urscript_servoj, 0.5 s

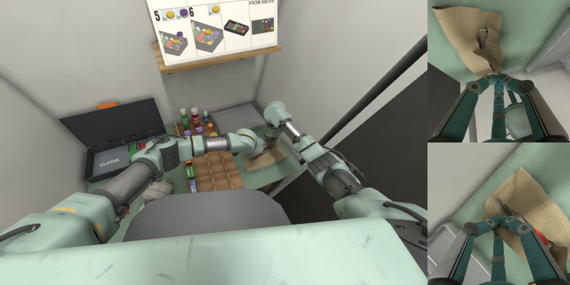R joints 39 31 -37 76 67 -120 -62, 550 -371 870, 8 -30 -95, -55 79 -29, 1, tips 0 -9 148, 8 4 149, -7 3 149. L joints 57 -9 -91 72 51 -60 -29, 484 -265 906, 36 -51 -78, 76 65 -7, 0, tips 0 8 148, 6 -5 149, -3 -1 147. Torso joints 507. Base. Head -5 55. Camera 99 -9 1531, 57 -5 -82, -9 -100 0
servoj([0.6743, 0.5330, -0.6449, 1.3332, 1.1701, -2.0988, -1.0861]) # right
rq_move(254) # right
set_thumb([0.000, -0.009, 0.148]) # right
set_index([0.008, 0.004, 0.149]) # right
set_middle([-0.007, 0.003, 0.149]) # right
servoj([0.9952, -0.1648, -1.5956, 1.2562, 0.8879, -1.0484, -0.5099]) # left
rq_move(255) # left
set_thumb([0.000, 0.008, 0.148]) # left
set_index([0.006, -0.005, 0.149]) # left
set_middle([-0.003, -0.001, 0.147]) # left
set_torso([0.507])
set_base([0.000, 0.000, 0.0000])
set_head([-0.0870, 0.9586])

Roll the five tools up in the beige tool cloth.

servoj([0.5770, 0.6245, -0.5435, 1.5044, 1.2392, -2.1098, -0.8713]) # right
rq_move(197) # right
set_thumb([0.000, 0.017, 0.132]) # right
set_index([-0.024, -0.014, 0.123]) # right
set_middle([0.025, -0.015, 0.123]) # right
servoj([0.9742, -0.1696, -1.6010, 1.2875, 0.8584, -1.0800, -0.4661]) # left
rq_move(192) # left
set_thumb([0.000, -0.018, 0.132]) # left
set_index([-0.027, 0.016, 0.122]) # left
set_middle([0.024, 0.013, 0.123]) # left
set_base([0.000, 0.000, 0.0005])
